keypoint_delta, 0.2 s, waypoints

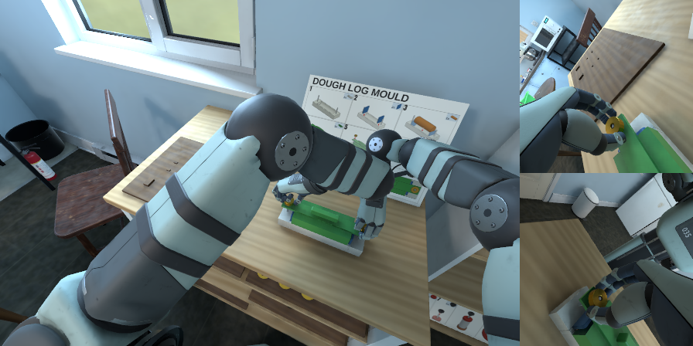R 251 498 281, -1 100 0, -24 0 -97, 21, tips 13 21 105, 20 55 106, 5 54 105, -8 34 55. L 77 495 365, 0 100 1, 92 0 -40, 22, tips 13 -22 105, 20 -56 105, 5 -56 105, -8 -34 55. Base. Head 24 47. Camera 1400, 0 73 68, 100 0 0

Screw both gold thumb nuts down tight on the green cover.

R500500500496500486503500515t500507498i500496499m500498499r500500500 L500500500486500506514500494t500495499i500502500m500502500r500500500 B500500500
